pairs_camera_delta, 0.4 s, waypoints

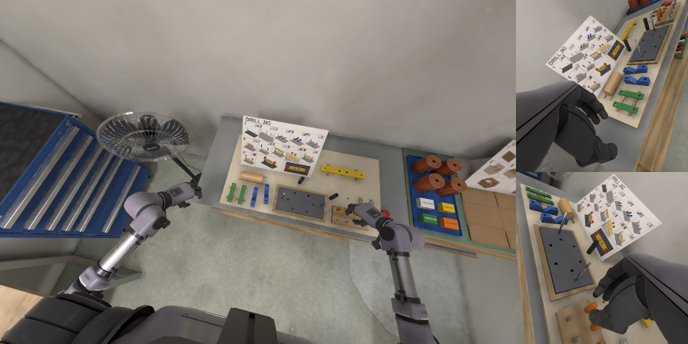R 423 201 777, 0 36 93, -46 -83 32, 22, tips 15 29 124, 22 65 126, 5 66 125, -11 40 66, -27 38 60. L -281 122 751, 0 36 93, -73 63 -25, 39, tips 15 -20 125, 23 -74 125, 5 -75 125, -13 -75 122, -34 -75 110. Base. Head 12 69. Camera 979, 0 -36 -93

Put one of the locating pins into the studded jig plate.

R: position x=+0 y=+17 z=+44 grip=-1 thumb thumb_x=+0 thumb_y=+0 thumb_z=+0 index index_x=+0 index_y=-1 index_z=+0 middle middle_x=+0 middle_y=+0 middle_z=+0 ring ring_x=+0 ring_y=+0 ring_z=-1 little little_x=+0 little_y=+0 little_z=+0 | L: position x=+0 y=+17 z=+44 rotation rx=+0.0 ry=+0.1 rz=+0.0 grip=+1 thumb thumb_x=+0 thumb_y=+1 thumb_z=+0 index index_x=+0 index_y=+0 index_z=+0 middle middle_x=+0 middle_y=+0 middle_z=+0 ring ring_x=+0 ring_y=+0 ring_z=+0 little little_x=+0 little_y=+0 little_z=+0
